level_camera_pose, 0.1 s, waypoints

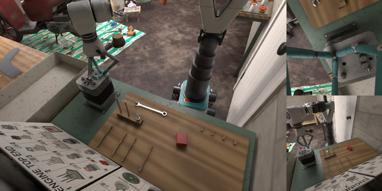R -223 517 536, 0 100 0, -99 0 -15, 8, tips 0 -9 165, 11 5 167, -8 7 167. Base. Camera 662, -6 78 62, 100 7 0
R444629384500600500401500485008t500500500i500500500m500500500 B500500500

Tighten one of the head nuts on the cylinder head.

R444630384500600500400500502006t500513493i478490485m518487486
